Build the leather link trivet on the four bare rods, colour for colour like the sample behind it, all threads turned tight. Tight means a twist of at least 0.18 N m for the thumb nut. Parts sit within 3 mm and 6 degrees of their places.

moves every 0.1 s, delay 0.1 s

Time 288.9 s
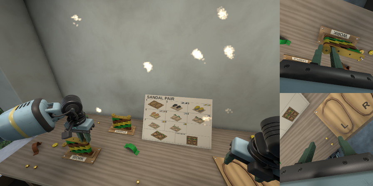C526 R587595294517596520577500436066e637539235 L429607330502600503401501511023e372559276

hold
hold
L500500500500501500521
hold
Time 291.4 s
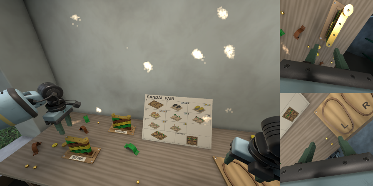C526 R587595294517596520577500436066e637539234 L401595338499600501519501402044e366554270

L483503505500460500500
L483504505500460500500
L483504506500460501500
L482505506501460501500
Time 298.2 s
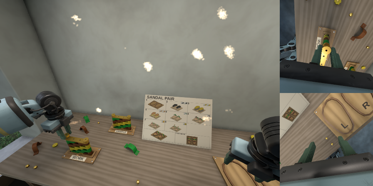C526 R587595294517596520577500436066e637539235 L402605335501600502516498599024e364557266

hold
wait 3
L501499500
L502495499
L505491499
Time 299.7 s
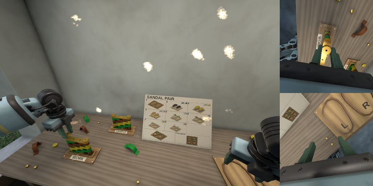C526 R587595294517596520577500436066e637539235 L405602334502600501516499599024e365557267

hold
L498500500
L495500501500500501500
L494500501
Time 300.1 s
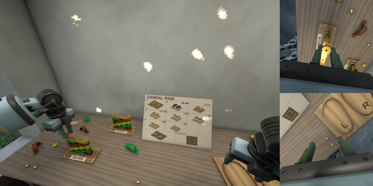C526 R587595294517596520577500436066e637539235 L404602334502600501516498599024e365557267

L494500501500500501500
L495501501500500501500
L496502501
L498503500
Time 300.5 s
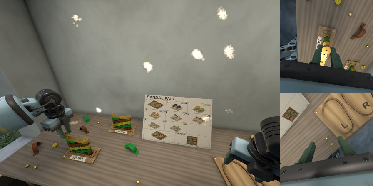C526 R587595294517596520577500436066e637539235 L402602335501600501516499599024e365557267

L499503500
L500504500
L500504500
L500504500
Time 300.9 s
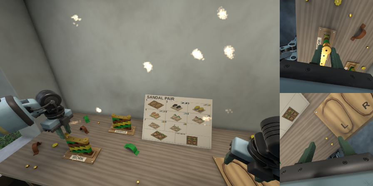C526 R587595294517596520577500436066e637539235 L401604335500600501516499599024e365557266

L500504500
L500503500
L500503500
L500503500
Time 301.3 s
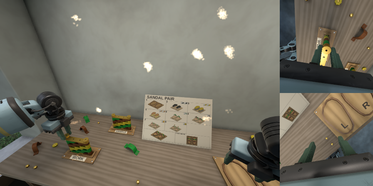C526 R587595294517596520577500436066e637539235 L401605335500600501516499599024e364558266

L500503500
L500503500
L500504500
L500500500
hold
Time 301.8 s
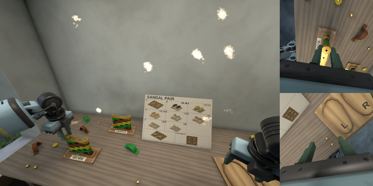C526 R587595294517596520577500436066e637539235 L401606335500600501516499599024e364558266

hold
hold
hold
hold
L500500500500523500500
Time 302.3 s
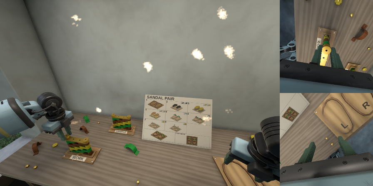C526 R587595294517596520577500436066e637539235 L401606335500600501516499599024e364558266

L500500500500545500500
L500500500500554500500
L500500500500555500500
L500500500500555500500
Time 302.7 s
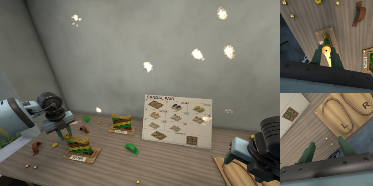C526 R587595294517596520577500436066e637539235 L401606335500600501571499570024e364558266

L501500500500554500500
L501500500500554500500e499497499
L501500500500555500500
L501500500500555500500
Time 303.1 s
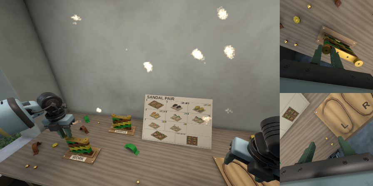C526 R587595294517596520577500436066e637539235 L401606335500600501599500486024e364557266

L501500500500554500500
L501500500500554500500
L501500500500555500500
L501500500500555500500
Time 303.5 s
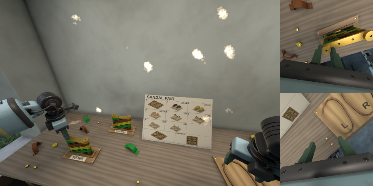C526 R587595294517596520577500436066e637539234 L401606335500600501558501419024e364558266

L501500500500555500500e500497500
L501500500500555500500
L501500500500554500500
L501500500500555500500
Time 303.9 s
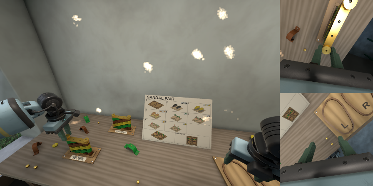C526 R587595294517596520577500436066e637539235 L401606335500600502481502402024e364558266

L501500500500555500500
L501500500500554500500
L501500499500555500500
L500500499499554500500e499497499
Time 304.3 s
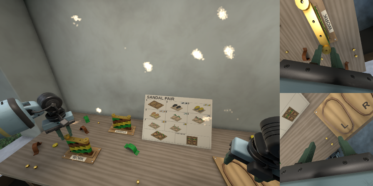C526 R587595294517596520577500436066e637539235 L401606335501600502416502446024e364558266

L500500500499555500500
L500500500500555500500
L500500500500551500500
L500500500500532500500
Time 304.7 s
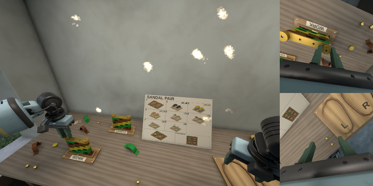C526 R587595294517596520577500436066e637539234 L401606335501600501401501514024e364557266

hold
hold
L500500500500500500500
L500500500500497500510
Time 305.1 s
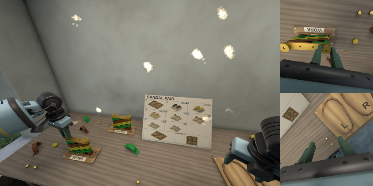C526 R587595294517596520577500436066e637539235 L401606335501600501405500532024e364557266

L500500500500478500509
L500500500500456500500
L500500500500446500500
L500500500500446500500e500497500
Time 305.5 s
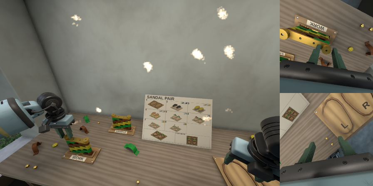C526 R587595294517596520577500436066e637539235 L401606335501600501402501480033e364558266

L500500500500445500500
L500500500500444500500
L500501500500445500500
L500500500500445500500
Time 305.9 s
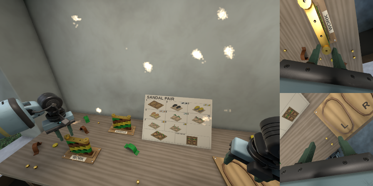C526 R587595294517596520577500436066e637539235 L401606335500600501448501414033e364558266

L500500500500445500500
L500500500500445500500
L500500500501445500500e499497499
L500500500501445500500
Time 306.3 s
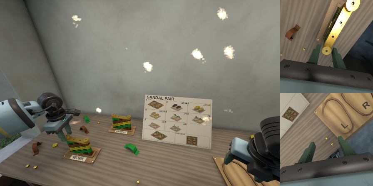C526 R587595294517596520577500436066e637539235 L402606335500600502527501404033e364558266

L500499500500445500500
L500500500500445500500
L500500500500445500500
L500500500500445500500
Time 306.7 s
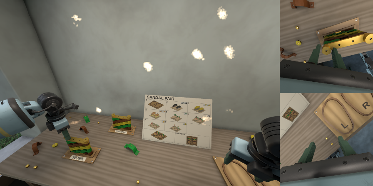C526 R587595294517596520577500436066e637539235 L401606335500600502584501446033e364558266

L500500500500445500500
L500500500500444500500
L500500500500445500500e499497499
L500500500500445500500
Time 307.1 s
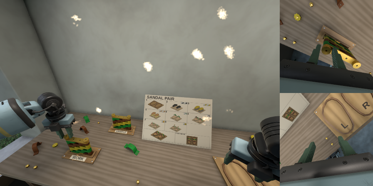C526 R587595294517596520577500436066e637539235 L402606335500600501594499534033e365558266

L500500500500445500500
L500500500500445500500
L500500500500445500500
L500500500500444500500
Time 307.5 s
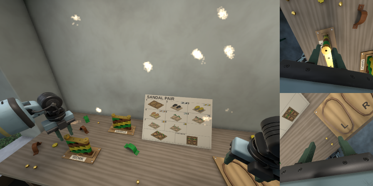C526 R587595294517596520577500436066e637539234 L401606335500600501548499588033e365558266

L500500500500445500500
L500500500500446500500e500498500
L500500500500444500500
L500500500500448500500
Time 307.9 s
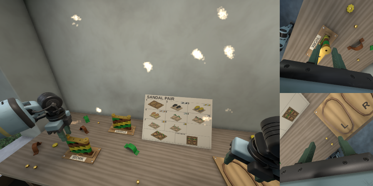C526 R587595294517596520577500436066e637539235 L402606335501600501459499591033e365558266

L500501500500468500500
L500500500500488500500
hold
hold
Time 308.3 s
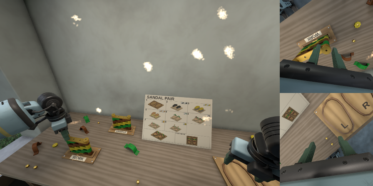C526 R587595294517596520577500436066e637539235 L402606335501600501434500575033e365558266

L500500500500523500467
L500500500500546500500
L500500500500555500500
L500500500500555500500
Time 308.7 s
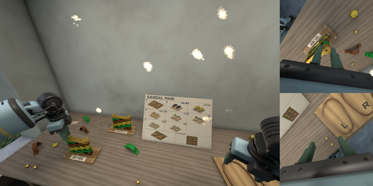C526 R587595294517596520577500436066e637539235 L401606335501600501472499596023e365559266

L500500500500555500500e499497499
L500500500500555500500
L500500500500555500500
L500500500500555500500
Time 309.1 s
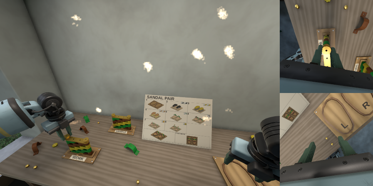C526 R587595294517596520577500436066e637539235 L401606334500600501560499580023e364558266

L500500500500555500500
L500500500500555500500
L500500501500555500500e500497500
L500500501500555500500
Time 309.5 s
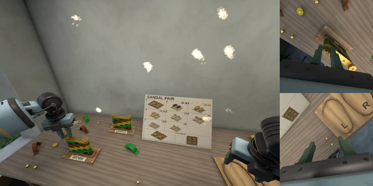C526 R587595294517596520577500436066e637539235 L401606335500600501599500511023e365558266

L500500500501556500500
L500500500501556500500
L500500500500555500500
L501500500500555500500
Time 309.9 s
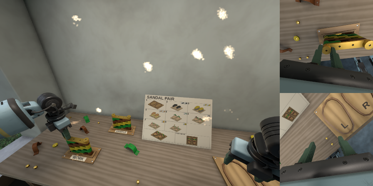C526 R587595294517596520577500436066e637539235 L401606335501600502582501442023e364558266

L501500500500556500500
L501500500500555500500e499497499
L501500500500555500500
L501500500500555500500
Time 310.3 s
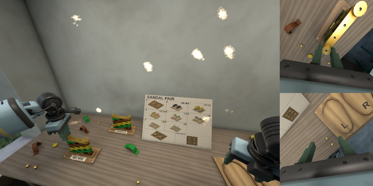C526 R587595294517596520577500436066e637539235 L401606335501600502513501401023e364558266

L501500500500555500500
L501500500500555500500
L501500500500555500500
L501500500500555500500
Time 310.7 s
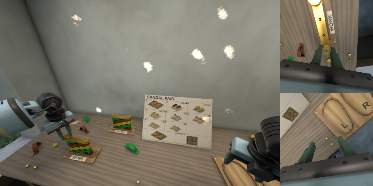C526 R587595294517596520577500436066e637539235 L401606335501600502436502423023e364558266

L500500500500555500500e500497500
L500500499500556500500
L500500499500555500500
L500500500499551500500
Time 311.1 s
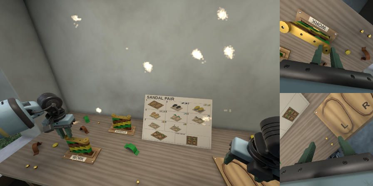C526 R587595294517596520577500436066e637539235 L401606335501600502400501504023e364557266

L500500500499533500500
hold
hold
hold
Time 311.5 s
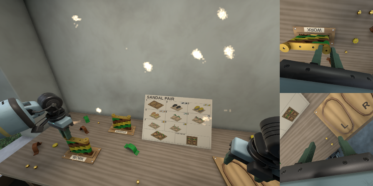C526 R587595294517596520577500436066e637539235 L401606335501600501406500533023e364558266

L500500499500477500510
L500500499500454500500
L500500500500446500500
L500500501500445500500e500498501
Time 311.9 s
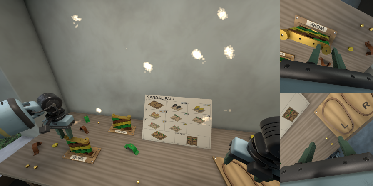C526 R587595294517596520577500436066e637539235 L401606335501600501400501491033e364558266

L500500501500445500500
L500500500500445499500
L500500499500444499500
L500500500500445500500
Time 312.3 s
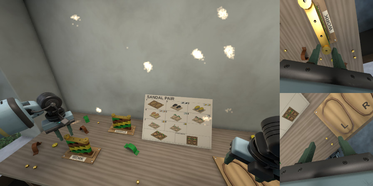C526 R587595294517596520577500436066e637539234 L401606334501600501448502415033e364557266

L500500500500445500500
L500500500500445500500e500498500
L500500500500445500500
L500500500500445500500
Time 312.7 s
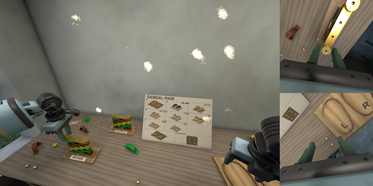C526 R587595294517596520577500436066e637539234 L401606335501600502517501402033e364558266

L500500500500445500500
L500500500500445500500
L500500500500445500500
L500500500500446500500e500498500
